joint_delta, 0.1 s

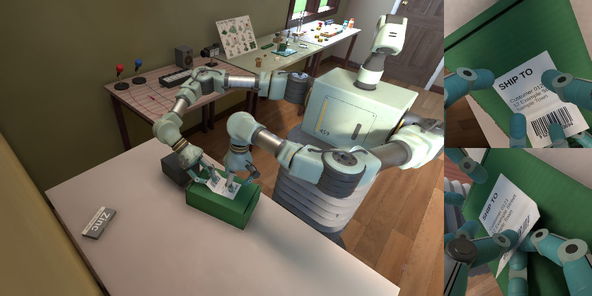R joints 88 60 -105 85 -61 88 -125, 450 -258 104, -24 75 -61, 19 -58 -79, 0, tips 0 -8 146, 5 4 144, -6 4 144. L joints 93 -13 -90 78 -123 109 74, 414 -178 124, 0 0 -100, 95 30 0, 51, tips 0 33 147, 29 -17 146, -29 -17 146. Torso joints 322. Base. Camera 883 187 763, -56 -53 -64, -71 71 4

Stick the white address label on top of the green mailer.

R499500502511501489511504t500514492i485491489m515491490 L470500483502483477513501t500501500i500500500m500500500 B500500500
